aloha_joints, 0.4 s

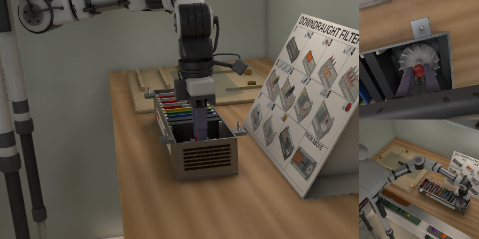R joints 24 99 100 71 79 83 -93, 566 -538 874, 1 0 -100, -1 -100 0, 21. Torso joints 603. Base. Camera 393 -1544 1232, 12 94 -30, 99 -15 -6
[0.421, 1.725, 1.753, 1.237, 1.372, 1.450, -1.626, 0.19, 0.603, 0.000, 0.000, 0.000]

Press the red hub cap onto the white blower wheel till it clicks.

[0.424, 1.707, 1.765, 1.231, 1.383, 1.434, -1.624, 0.00, 0.603, 0.000, 0.000, 0.000]
